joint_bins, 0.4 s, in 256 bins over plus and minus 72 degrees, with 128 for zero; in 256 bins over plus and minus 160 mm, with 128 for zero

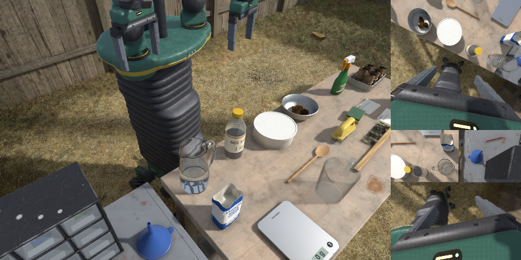R joints -3 -1 -36 99 -1 82 -34, 343 -391 496, 0 0 -100, 0 -100 0, 110. L joints -29 18 -1 86 0 76 27, 450 -9 439, 0 0 -100, 0 -100 0, 110. Torso joints 857. Base. Camera 905 -826 851, -47 56 -68, 78 63 -2

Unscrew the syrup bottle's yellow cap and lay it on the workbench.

127 127 129 129 127 128 130 255 129 127 128 129 128 127 127 255 128 121 55 146
